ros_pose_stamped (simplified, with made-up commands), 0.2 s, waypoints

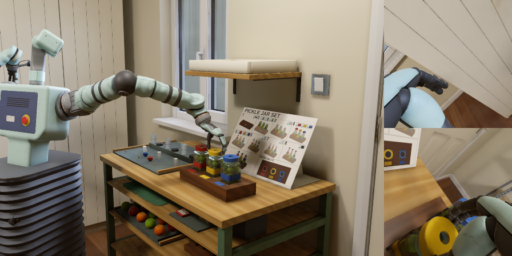R 217 -788 148, 0 0 -100, -23 -97 -1, 51, tips 12 8 104, 21 71 105, 6 71 105. L 306 467 346, 0 -1 -100, -41 -91 1, 81, tips 13 10 103, 18 -89 104, 3 -90 105. Base. Camera -1118 -1394 525, 87 46 -19, 47 -88 -1
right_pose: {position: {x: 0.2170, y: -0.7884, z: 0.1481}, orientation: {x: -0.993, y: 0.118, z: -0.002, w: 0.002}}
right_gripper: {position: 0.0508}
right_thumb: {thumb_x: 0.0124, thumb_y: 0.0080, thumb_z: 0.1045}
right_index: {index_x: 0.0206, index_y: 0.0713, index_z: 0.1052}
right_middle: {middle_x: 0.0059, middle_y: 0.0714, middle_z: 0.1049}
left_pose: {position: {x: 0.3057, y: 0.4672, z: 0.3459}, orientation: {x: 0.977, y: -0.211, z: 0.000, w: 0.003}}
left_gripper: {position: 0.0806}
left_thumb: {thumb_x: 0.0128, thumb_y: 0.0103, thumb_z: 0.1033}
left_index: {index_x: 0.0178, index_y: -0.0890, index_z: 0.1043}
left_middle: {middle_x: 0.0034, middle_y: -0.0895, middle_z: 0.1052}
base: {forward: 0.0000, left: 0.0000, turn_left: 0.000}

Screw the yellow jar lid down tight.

right_pose: {position: {x: 0.2166, y: -0.7887, z: 0.1483}, orientation: {x: -0.941, y: 0.338, z: 0.002, w: 0.000}}
right_gripper: {position: 0.0363}
right_thumb: {thumb_x: 0.0144, thumb_y: 0.0340, thumb_z: 0.1005}
right_index: {index_x: 0.0186, index_y: 0.0573, index_z: 0.1042}
right_middle: {middle_x: 0.0049, middle_y: 0.0574, middle_z: 0.1029}
left_pose: {position: {x: 0.3052, y: 0.4667, z: 0.3464}, orientation: {x: 0.977, y: -0.211, z: 0.001, w: 0.003}}
base: {forward: 0.0000, left: 0.0001, turn_left: 0.000}
